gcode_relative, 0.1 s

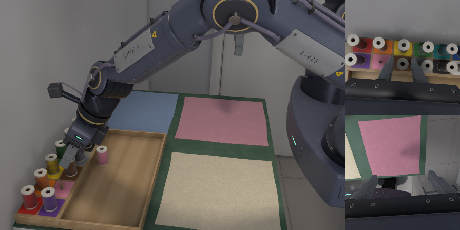R 315 -202 221, 0 0 -100, 0 -100 0, 110. L 678 172 70, 50 0 -87, 0 -100 0, 36. Base. Camera 365 810 570, 11 -86 -50, -99 -13 1

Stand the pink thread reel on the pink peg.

T2 G91 G1 X-9.2 Y-11.0 Z5.5
